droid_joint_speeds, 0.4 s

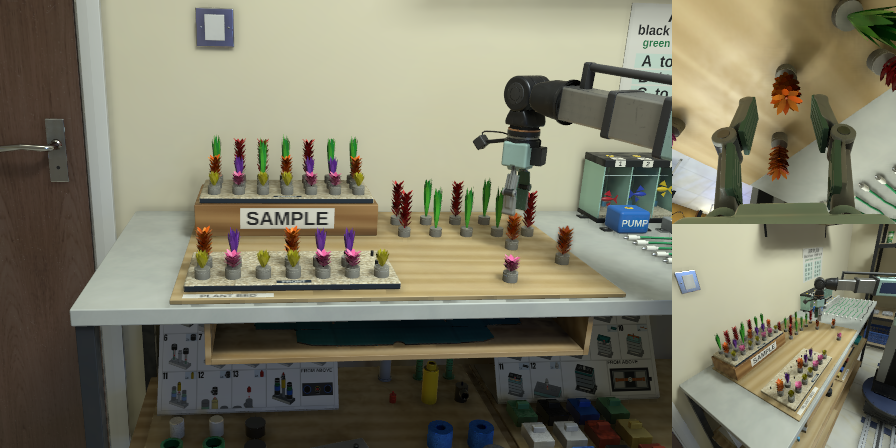R joints 65 94 85 85 0 -94 -20, 320 -568 102, 1 0 -100, -70 -71 0, 48. Torso joints 658. Base. Camera 836 690 445, -11 -95 -29, -99 11 3

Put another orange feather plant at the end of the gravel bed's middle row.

[0.00, -0.02, -0.001, -0.001, 0.00, 0.02, 0.00, 0.50, 0.000, 0.000, 0.000, 0.000]
